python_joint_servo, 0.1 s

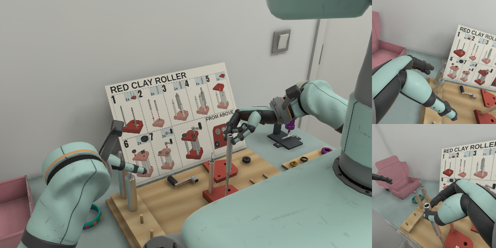R joints 15 55 -5 122 110 -65 59, 405 -173 231, -20 83 -51, 98 22 -3, 2, tips 14 29 104, 14 48 105, 6 38 53. L joints 26 27 -19 139 60 -107 132, 424 78 237, 24 -80 -56, -90 -40 18, 81, tips 13 10 103, 18 -89 104, 3 -89 105. Torso joints 321. Base. Camera -91 240 614, 76 -45 -48, -51 -86 0
right.servo_j([0.256, 0.951, -0.088, 2.121, 1.916, -1.129, 1.032])
right.gripper.move(0.002)
right.move_thumb(0.014, 0.029, 0.104)
right.move_index(0.014, 0.048, 0.105)
right.move_middle(0.006, 0.038, 0.053)
left.servo_j([0.447, 0.464, -0.328, 2.418, 1.039, -1.861, 2.313])
left.gripper.move(0.081)
left.move_thumb(0.013, 0.010, 0.103)
left.move_index(0.018, -0.089, 0.104)
left.move_middle(0.003, -0.089, 0.105)
torso.move(0.321)
base.move(0.000, 0.000, 0.000)

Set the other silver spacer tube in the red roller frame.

right.servo_j([0.213, 0.903, -0.103, 2.092, 1.892, -1.112, 0.950])
right.gripper.move(0.000)
right.move_thumb(0.015, 0.040, 0.101)
right.move_index(0.016, 0.038, 0.101)
